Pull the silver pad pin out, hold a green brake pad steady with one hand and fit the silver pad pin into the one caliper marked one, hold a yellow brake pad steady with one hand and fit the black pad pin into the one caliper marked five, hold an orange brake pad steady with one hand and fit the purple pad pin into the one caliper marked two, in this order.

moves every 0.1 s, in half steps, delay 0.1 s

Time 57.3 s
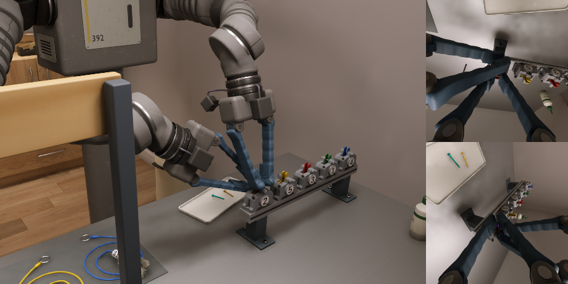C524 R522599413577556530547418533005e391565416 L526596405522594474578500563008e511529505

hold
R498504501500504500500
R492504507500508500500
R486508511502512503500
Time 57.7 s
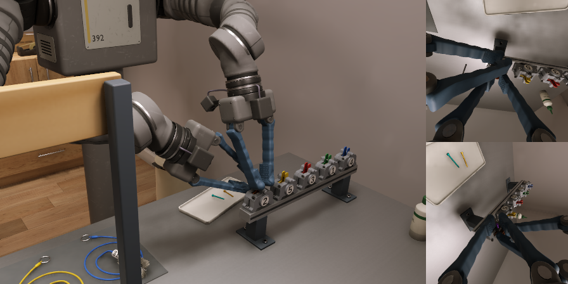C524 R522599414577556530547418533010e391565416 L526596405522594474578500563008e511529505

R481510511506512506500
R484512505509510507500
R494510497
R499506491
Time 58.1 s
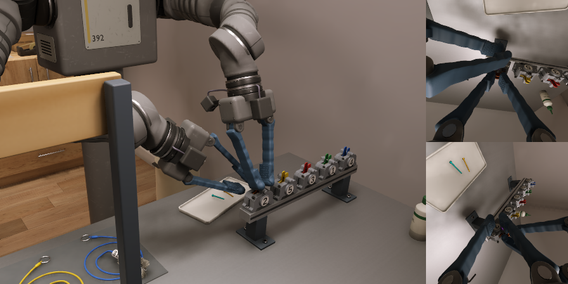C524 R519601415578557526551419528010e387565416 L526596405522594474578500563008e511529505

R506502490
R507500489
R509500488
R507500489
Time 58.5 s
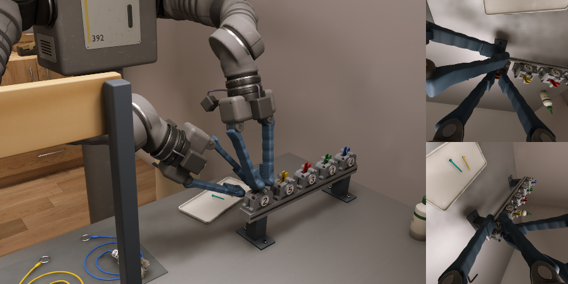C524 R520602414577558526552419526010e388565416 L526596405522594474578500563008e511529505

R507498491
R505498492
R506498494
hold
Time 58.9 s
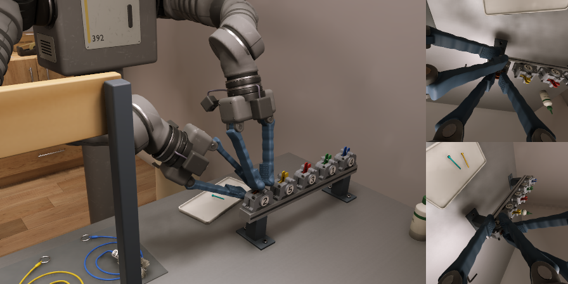C524 R520602413577558526552419526010e389565416 L526596405522594474578500563008e511529505

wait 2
R500498500499502498530 L500500500500500500532
R493498509
R483498522 L500494500
R470498532498498501500 L498484504
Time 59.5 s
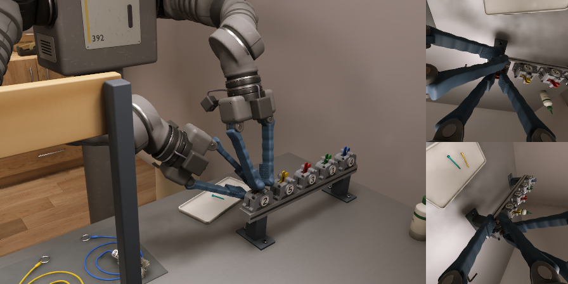C524 R520601413578557525552418526010e388565416 L526596405522594474578500563008e511529505

R456486519495494508500 L489476513
R446472499489490513500 L485470525
R441460484486486515500 L495460538
R439458480482484517500 L509448543e555468542
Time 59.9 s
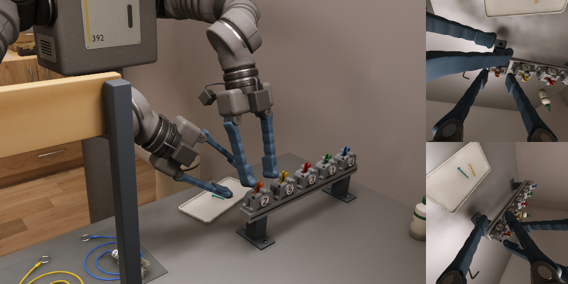C524 R514599416575561525554421530040e382563415 L525593407522594473578500563040e514526507

R437458477483484519500 L521440548
R440458477483484519500 L526438547
R448464479487486517500 L522446541
R461470486491490512500 L518460531501500502500
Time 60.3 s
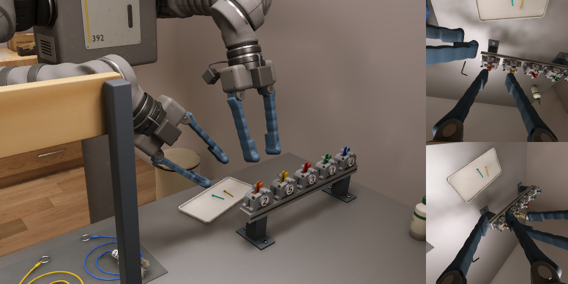C524 R503592412566570525558430542040e378553411 L527584414522594473578500563040e524520515

R476484491495494508500 L511478519
hold
R497498499
hold
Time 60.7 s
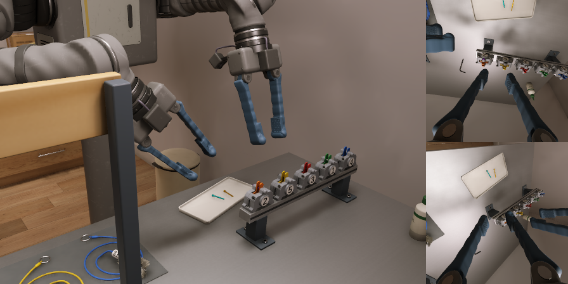C524 R498588410561575525559435548040e376548410 L530578419522594473578500563040e527516519

hold
hold
hold
hold
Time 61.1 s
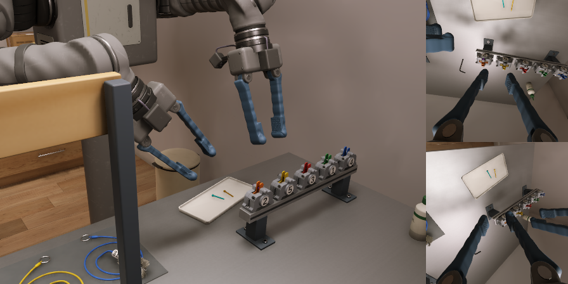C524 R498588410561575525560436548040e376548410 L530578419522594473578500563040e527516519

hold
hold
hold
